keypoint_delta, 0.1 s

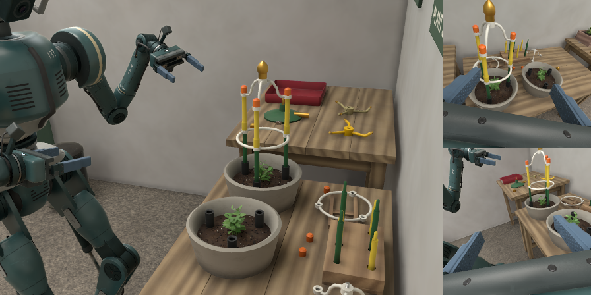R -366 423 890, 58 20 79, 81 -5 -59, 110. L -126 360 1353, 68 35 -65, -71 9 -70, 110. Base. Camera 776, -2 42 91, 100 4 0

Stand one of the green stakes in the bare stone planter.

hold
